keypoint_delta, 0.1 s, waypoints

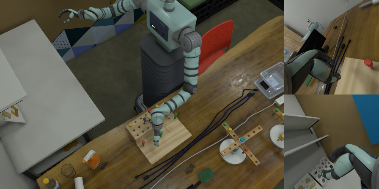R -551 1229 1283, -81 23 -55, -59 -15 80, 42, tips 13 12 104, 18 67 105, 3 67 105. L 43 1648 603, 0 100 0, -5 0 100, 30, tips 13 -18 104, 17 -61 105, 3 -61 105. Base. Camera 1809, -2 87 50, 100 3 0

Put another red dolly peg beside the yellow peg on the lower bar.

R500501500502499497497498504i500500500m500500500 L443516513503500504497500495t500500500i500500500m500500500 B501500500
